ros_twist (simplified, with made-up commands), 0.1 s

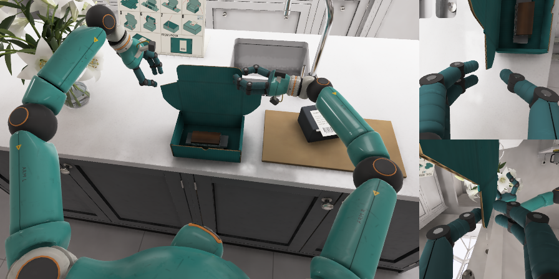R 643 -66 259, 17 99 1, -99 17 -2, 14, tips 0 -16 146, 12 13 147, -12 16 147. L 634 201 246, 21 -34 -92, -98 0 -22, 30, tips 0 24 145, 12 -23 146, -12 -23 146. Base. Camera -23 -97 824, 59 12 -80, 14 -99 -5

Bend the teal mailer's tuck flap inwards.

right_twist: {linear: {x: 0.000, y: 0.000, z: 0.000}, angular: {x: 0.00, y: 0.00, z: 0.00}}
right_gripper: {position: 0.005}
right_thumb: {thumb_x: 0.000, thumb_y: 0.014, thumb_z: 0.000}
right_index: {index_x: 0.000, index_y: -0.017, index_z: 0.000}
right_middle: {middle_x: 0.000, middle_y: -0.014, middle_z: 0.000}
left_twist: {linear: {x: 0.000, y: 0.000, z: 0.000}, angular: {x: 0.00, y: 0.00, z: 0.00}}
left_gripper: {position: 0.030}
left_thumb: {thumb_x: 0.000, thumb_y: 0.000, thumb_z: 0.000}
left_index: {index_x: 0.000, index_y: 0.000, index_z: 0.000}
left_middle: {middle_x: 0.000, middle_y: 0.000, middle_z: 0.000}
cmd_vel: {linear: {x: 0.000, y: 0.000}, angular: {z: 0.00}}
